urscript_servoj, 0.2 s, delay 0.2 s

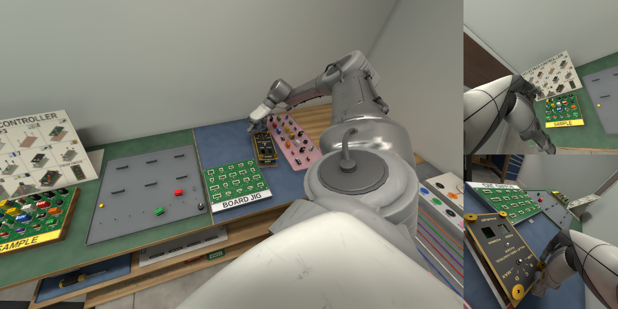R joints 61 79 -111 58 -10 64 54, 548 -570 58, 1 0 -100, 22 97 0, 14, tips 16 29 122, 18 72 124, 7 47 80, -11 44 71. L joints 51 73 -16 127 73 -99 54, 579 343 417, 0 0 -100, -100 0 0, 104, tips 9 10 133, 25 -112 135, 6 -113 135, -11 -113 131. Torso joints 825. Base. Head -39 48. Camera 116 -52 641, 51 -42 -75, -63 -77 0
servoj([1.0681, 1.3875, -1.9424, 1.0099, -0.1735, 1.1118, 0.9462]) # right
rq_move(221) # right
set_thumb([0.016, 0.029, 0.122]) # right
set_index([0.018, 0.072, 0.124]) # right
set_middle([0.007, 0.047, 0.080]) # right
set_ring([-0.011, 0.044, 0.071]) # right
servoj([0.8969, 1.2821, -0.2833, 2.2107, 1.2714, -1.7315, 0.9425]) # left
rq_move(0) # left
set_thumb([0.009, 0.010, 0.133]) # left
set_index([0.025, -0.112, 0.135]) # left
set_middle([0.006, -0.113, 0.135]) # left
set_ring([-0.011, -0.113, 0.131]) # left
set_torso([0.825])
set_base([0.000, 0.000, 0.0000])
set_head([-0.6860, 0.8436])

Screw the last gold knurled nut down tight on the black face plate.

servoj([1.1470, 1.1209, -2.0394, 0.5857, -0.4815, 1.6498, 0.3149]) # right
set_thumb([0.016, 0.030, 0.122]) # right
set_middle([0.007, 0.047, 0.079]) # right
servoj([0.8970, 1.2845, -0.2802, 2.2129, 1.2748, -1.7324, 0.9437]) # left
set_base([0.000, 0.000, 0.0004])
set_head([-0.6842, 0.8436])
